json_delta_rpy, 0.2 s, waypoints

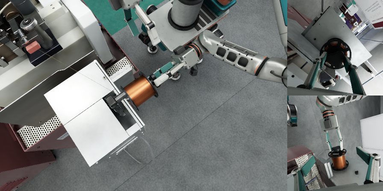R 472 199 1020, 0 64 -77, 0 77 64, 138. L 505 303 892, 100 0 0, 0 56 83, 60. Camera 670 471 1578, -13 -20 -97, -80 60 -2

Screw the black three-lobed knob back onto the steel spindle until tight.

{"right": {"position": {"x": -0.4, "y": 0.2, "z": -0.1}}, "left": {"position": {"x": -0.4, "y": 2.4, "z": 2.9}, "rotation": {"roll": -5.0, "pitch": 0.4, "yaw": 0.0}, "grip": 0.57}}
